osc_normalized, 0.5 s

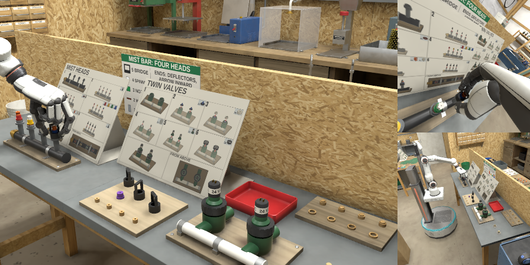R 537 67 115, 2 0 -100, 77 -64 1, 35, tips 21 38 177, 34 95 178, 9 95 178, -14 58 90, -31 56 81. Base. Camera 95 -1225 581, 59 73 -35, 77 -63 0

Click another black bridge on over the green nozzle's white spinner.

[-0.003, -0.008, 0.120, 0.000, 0.000, 0.000, 0.48, 0.000, 0.000, 0.000, 0.000, 0.000, 0.000, 0.000, 0.000, 0.000, 0.001, -0.005, 0.012, -0.002, -0.001, 0.016, 0.000, 0.000, 0.000]
